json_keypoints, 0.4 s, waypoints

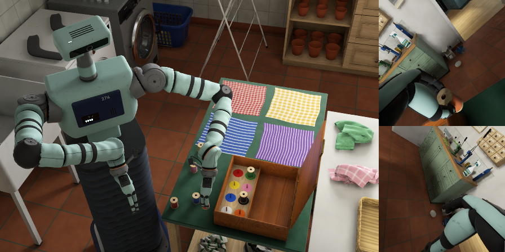R 404 4 270, 0 0 -100, 100 0 0, 81, tips 13 -10 103, 18 89 104, 3 90 105. L 434 283 139, 0 0 -100, -87 49 0, 24, tips 13 -21 104, 18 -59 105, 3 -56 105. Base. Camera 1386 -110 1550, -68 25 -69, 39 92 -5
{"right": {"points": [404.5, 4.6, 390.1, 354.0, 4.3, 270.2, 454.6, 4.5, 270.0], "thumb": [12.6, -10.4, 103.3], "index": [17.8, 89.0, 104.3], "middle": [3.4, 89.6, 105.3]}, "left": {"points": [434.1, 282.1, 258.6, 414.6, 293.3, 138.7, 453.1, 271.9, 138.5], "thumb": [13.2, -20.9, 104.3], "index": [17.6, -59.0, 105.4], "middle": [3.3, -56.3, 104.8]}, "base": [0.0, 0.0, 0.000]}

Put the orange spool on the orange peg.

{"right": {"points": [404.3, 4.6, 390.1, 353.9, 4.4, 270.2, 454.5, 4.5, 270.1]}, "left": {"points": [461.4, 354.8, 265.4, 446.4, 355.6, 145.5, 475.5, 353.8, 145.3], "thumb": [14.3, -31.2, 102.1], "index": [17.2, -51.4, 103.6], "middle": [4.0, -54.3, 104.2]}}
